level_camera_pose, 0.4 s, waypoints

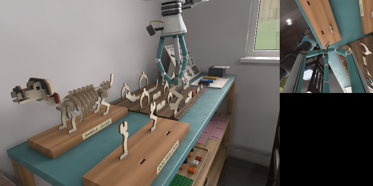R 110 148 605, 7 100 5, -7 -4 100, 7, tips 0 -8 200, 10 5 199, -9 5 200. Base. Camera 342, -1 29 96, 100 5 0
R528537401507600505493496600007t500500500i500500500m500500500 B500500500

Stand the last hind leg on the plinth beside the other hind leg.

R523543394508599509446496584009t500519493i498487497m502486497
